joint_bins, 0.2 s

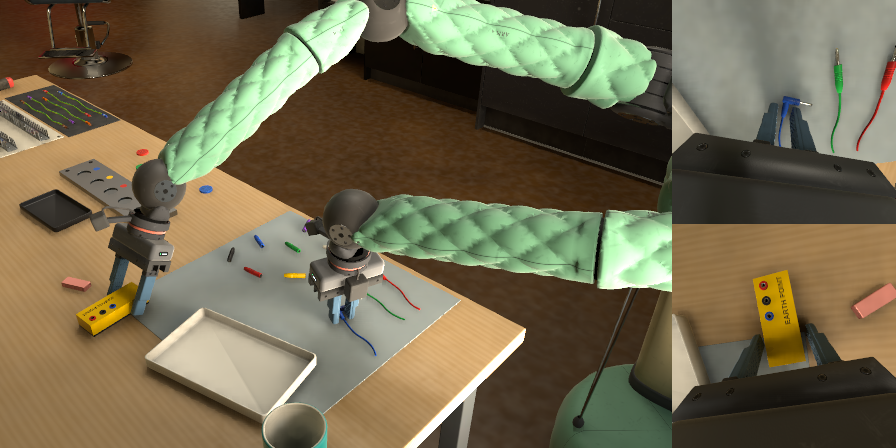R joints -60 131 14 62 151 -31 156, 938 -790 16, 50 0 -87, 0 -100 0, 60. L joints 91 -20 -99 56 -78 75 -40, 725 -484 14, -6 -14 -99, -91 41 0, 19. Torso joints 537. Camera 1360 35 719, -65 -54 -54, -64 77 0

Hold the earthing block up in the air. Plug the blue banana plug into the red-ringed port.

128 128 128 128 128 128 128 139 128 128 128 128 128 128 128 43 128
